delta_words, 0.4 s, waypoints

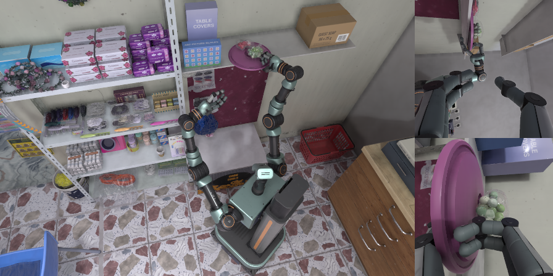R 282 950 1205, -64 14 75, -9 -99 11, 26, tips 0 -64 145, 12 -22 97, -12 -21 98. L 75 997 962, 79 -30 54, -21 -95 -22, 36, tips 0 27 145, 12 -26 146, -12 -26 146. Camera 2286, 0 82 57, 100 0 0

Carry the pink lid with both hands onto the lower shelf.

R left 25 up 1 away 29 tipleft 1 close 1t500500502i500501503m500500500 L left 1 away 1 close 1t500500500i500500500m500499500
